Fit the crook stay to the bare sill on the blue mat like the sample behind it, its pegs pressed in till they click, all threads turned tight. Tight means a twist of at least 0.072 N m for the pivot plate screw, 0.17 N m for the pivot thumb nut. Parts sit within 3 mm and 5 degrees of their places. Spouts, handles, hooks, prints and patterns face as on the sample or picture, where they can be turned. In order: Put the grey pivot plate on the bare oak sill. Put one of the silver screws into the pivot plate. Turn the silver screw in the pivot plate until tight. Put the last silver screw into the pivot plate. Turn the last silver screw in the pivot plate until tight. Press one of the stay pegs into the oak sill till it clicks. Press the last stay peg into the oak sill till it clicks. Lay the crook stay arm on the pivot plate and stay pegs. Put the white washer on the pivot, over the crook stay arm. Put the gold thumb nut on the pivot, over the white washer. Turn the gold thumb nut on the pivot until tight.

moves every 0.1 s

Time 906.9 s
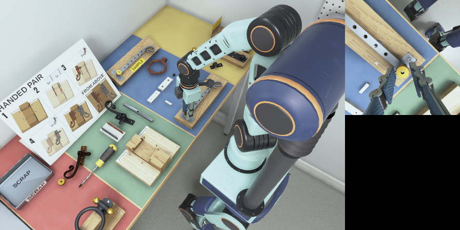C557 R512744417500600500548500412031e555607378

R500500500500444500500
R500500500499443500500
R500500500499442500500e504501505
R500500500500442500500
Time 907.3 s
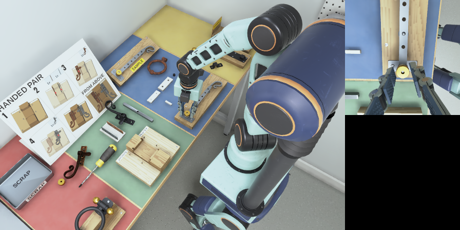C557 R512744417500600500598500478031e555608379

R500500500500443500500
R500500499500443500500
R500500500499443500500
R500500500499444500500e505500506
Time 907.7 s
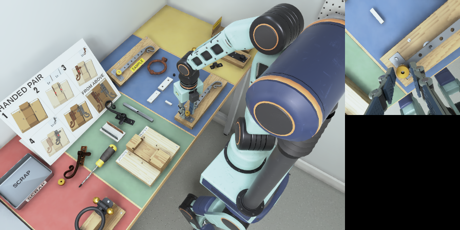C557 R512744416500600500581500558031e556608379

R500500500499443500500
R500500500500444500500
R500500500500443501500
R500500500500443501500e508501508
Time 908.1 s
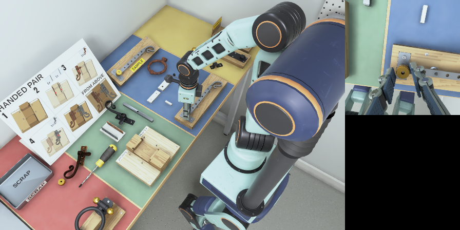C557 R512744416500600500510500600031e558608381

R500500500499443500500
R500500501500443500500
R500500500500443500500
R501500499500444500500
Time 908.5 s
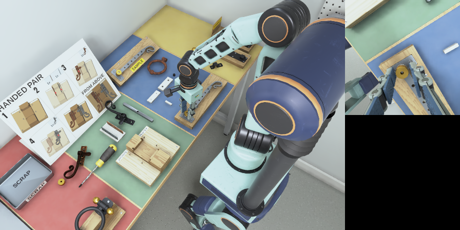C557 R512744416500600500431500572031e563609386

R500500500499444500500e518508520
R500500500499444500500
R500500501500443500500
R500500500500443500500
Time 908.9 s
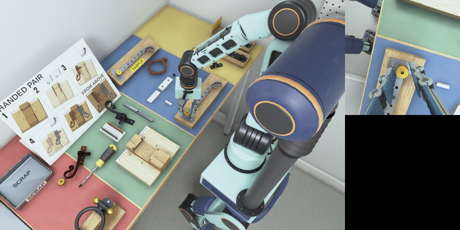C557 R512744416500600500400500496031e571613395

R500500500500443500500
R500500501499444500500
R500501500499443500500
R500501500500444500500
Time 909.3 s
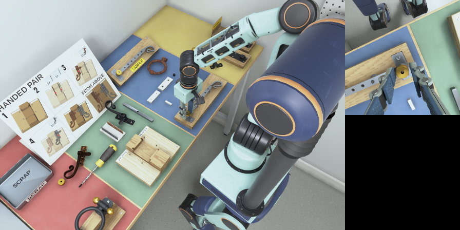C557 R512744416500600500437500422031e582621409

R500500500500450500500e521527530
R500500500500464500500e520532531
R500500500500478500469e515529526
R500500500500490500500
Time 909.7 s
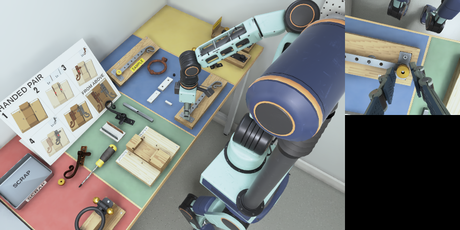C557 R512744417500600500488500401030e590634421

hold
hold
hold
hold
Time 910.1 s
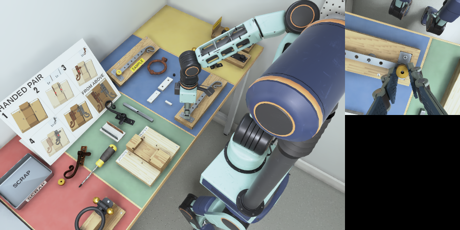C557 R512744416500600500491500400022e590635422

R500500501500505500500
R500500501500513500500
R500500500500527500500
R500500500500543500500
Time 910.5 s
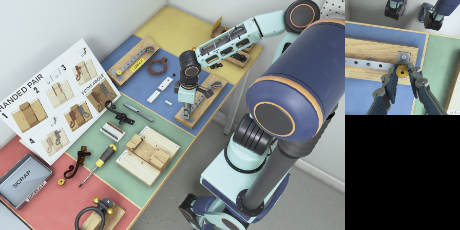C557 R512744416500600500471500404022e589632420

R500500500500554500500
R500501500500556500500
R500501500500557500500
R500501500500557500500
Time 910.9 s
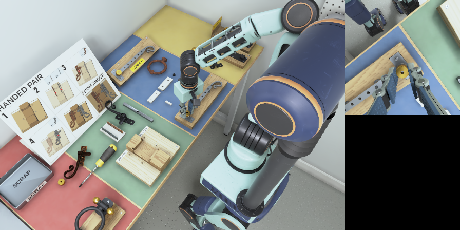C557 R512744416500600500411499455022e582621408

R500501500501557499500
R500501499501556499500
R500501499501557499500
R500501499500557499500
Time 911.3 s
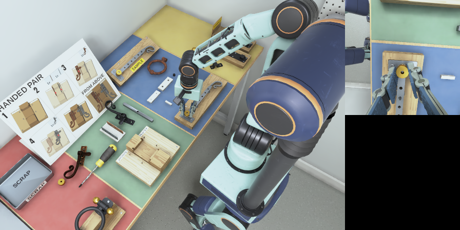C557 R512744417500600500408500538022e571613395

R500501499500557499500
R500501499501556499500
R499501499501557499500
R499501500500557499500
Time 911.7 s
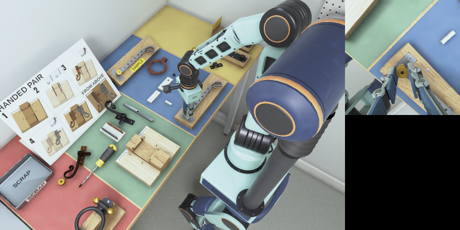C557 R512744416500600500468500595022e562609385

R499501500500556500500
R499501500501557500500
R499501500501557500500
R499501500501557500500
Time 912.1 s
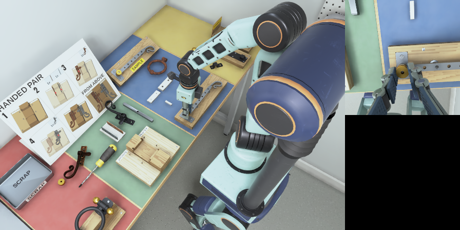C557 R512744416500600500550500587022e558608381

R499501500500557500500
R499501500500557500500e498499499
R499501500501556499500
R499501500501557499500
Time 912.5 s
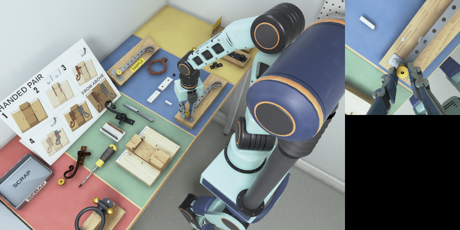C557 R512744416500600500598500520022e557608380

R500501500500557499500
R500501500500557500500
R500501500501556500500
R500501500501556499500
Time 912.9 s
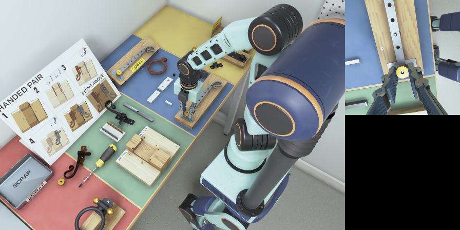C557 R512744416500600500580500440022e555608378

R500501500500557499500
R500501500500557500500
R500501500500551500500
R500501500500538500500
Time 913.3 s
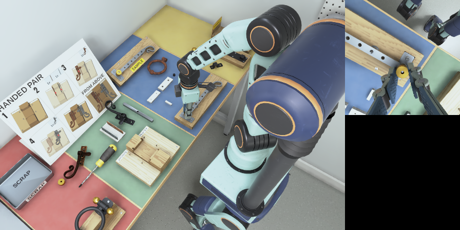C557 R512744416500600500510500401022e554607377

R500501500500522500500
R500500500500509500500
hold
R500500500500500500500
hold
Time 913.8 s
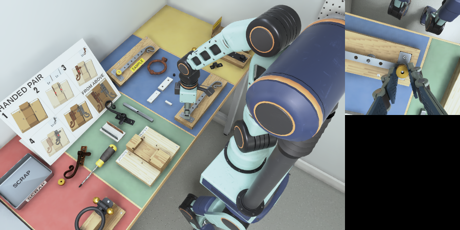C557 R512744417500600500490500400022e554607377

R500500500500500500510
R500500500500500500509
hold
hold
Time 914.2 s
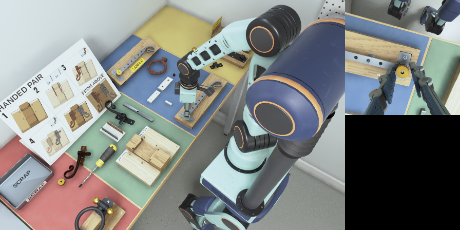C557 R512744417500600500490500400031e554607377

R500501500500496500500
R500501500500487500500
R500500500500473500500
R500500500500457500500e504500503
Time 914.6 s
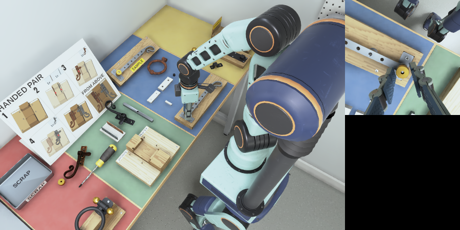C557 R512744417500600500520500402031e554607377

R500500500500447500500
R500500500500444500500
R500500499499442500500
R500500500499442500500
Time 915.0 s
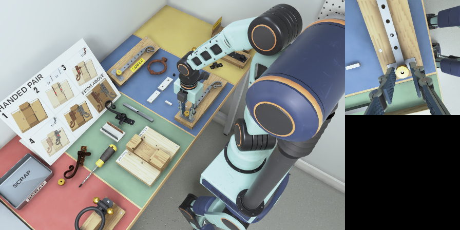C557 R512744416500600500586500449031e555608379

R500500500500443500500
R500500500500443500500
R500500500499443500500e505500506
R500500500499443500500
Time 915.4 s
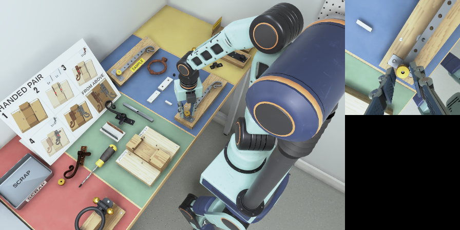C557 R512744416500600500595500532031e556608380

R500500500500443501500
R500500500500442501500
R500500500500443500500e507501508
R500500500499443500500
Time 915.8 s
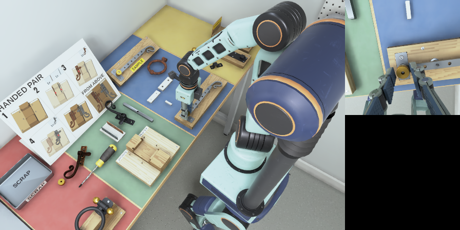C557 R512744416500600500537500593031e559608382

R500500500499442500500
R500500500500443500500
R500500500500443500500
R500500500500444500500e515505515
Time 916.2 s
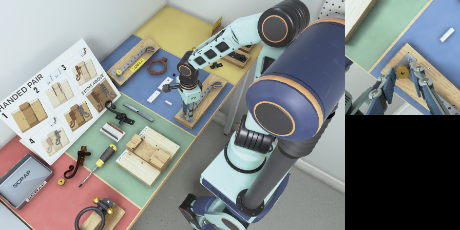C557 R512744416500600500454500589031e562609386

R500500501500443500500
R501500500500442500500
R500500500499442500500
R500500500499443500500
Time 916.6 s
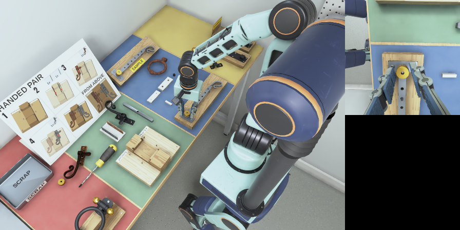C557 R512744416500600500403500522031e571613395

R500501501500443500500
R500501500500444500500
R500500499499450500500
R500500500499463500500
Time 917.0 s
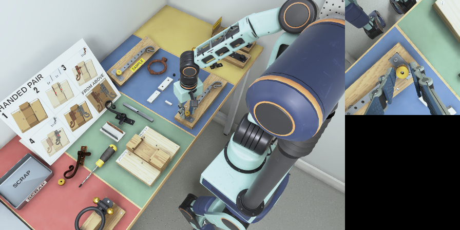C557 R512744416500600500415500448031e581620408

R500500500500478500469
R500500500500490500500
R500500500
hold
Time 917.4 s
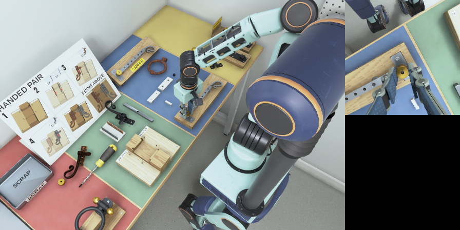C557 R512744416500600500423500436022e583623411

hold
hold
R500500500500505500500
R500500500500513500500
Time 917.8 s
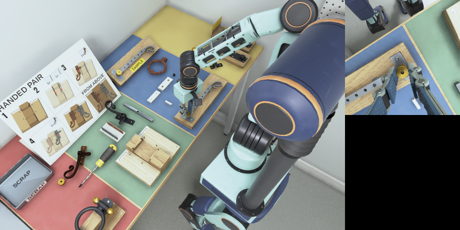C557 R512744416500600500420500440022e583623411

R500500500500527500500
R500500500501543500500
R500500500501554500500
R500500500501557500500
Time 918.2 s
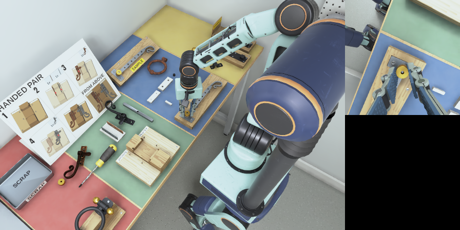C557 R512744416500600500400500503022e576616402

R500500500501556500500
R500500499501557499500
R500500499501558499500
R500500500501557499500
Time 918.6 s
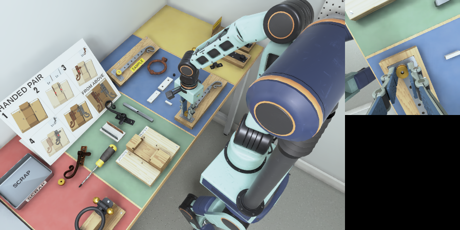C557 R512744417500600500437500577022e566610390

R500500500501557499500
R500500500501557499500
R499500500500558499500
R499500500500558500500
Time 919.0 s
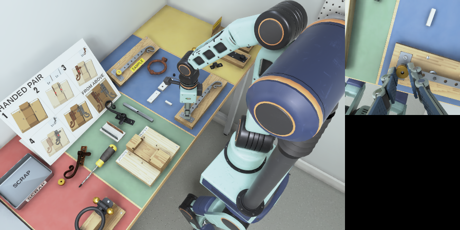C557 R512744416500600500517500599022e560608383

R499500500501557500500
R499500500501557500500
R499500500501558500500
R499500500501557499500
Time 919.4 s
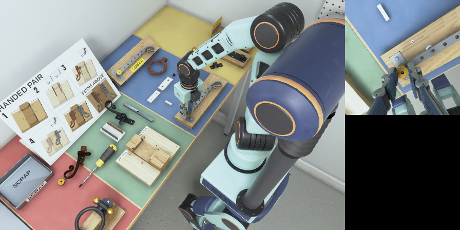C557 R512744416500600500586500552022e557608380

R500500500501557499500
R500500500501557500500
R500500500501558500500
R500500500500557500500
